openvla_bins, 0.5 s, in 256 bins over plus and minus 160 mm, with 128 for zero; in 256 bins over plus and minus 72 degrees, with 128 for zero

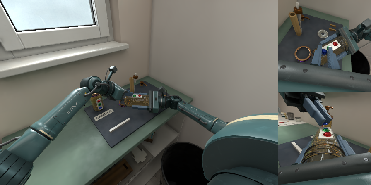R -20 45 641, -100 -3 8, 7 -80 60, 65. L -52 2 605, 59 14 80, 69 43 -58, 16. Base. Head -31 36. Camera 502, 0 -81 -59

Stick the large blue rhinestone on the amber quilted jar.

128 128 128 128 128 128 135 130 130 131 128 128 128 72 128 128 128 128 128
